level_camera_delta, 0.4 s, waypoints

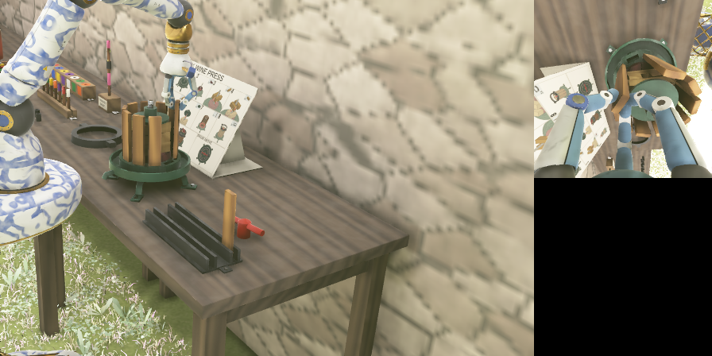R -213 524 1726, -2 100 0, -100 -2 -1, 5, tips 0 -15 145, 5 7 142, -5 7 142. Base. Camera 764, 3 39 92, 100 -8 0

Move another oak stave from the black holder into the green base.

R500509499500500500524t500530480i472480472m528481472 B500500500
